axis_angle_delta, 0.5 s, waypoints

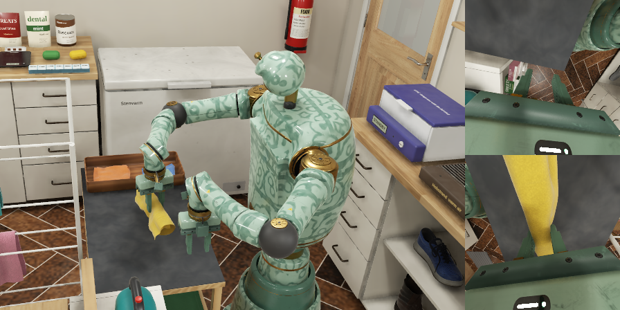R 477 -35 99, -3 -1 -100, 98 21 -3, 29. L 394 216 123, -1 -1 -100, -100 -1 1, 40. Base. Camera 712 1371 1132, -28 -82 -50, -96 28 8

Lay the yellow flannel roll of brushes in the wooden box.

right position: 1.4 -12.5 3.5; rotation: -0.11 0.19 0.97 34.9; gripper: 1.9
left position: 0.0 0.0 0.0
base: 0.0 0.0 0.0
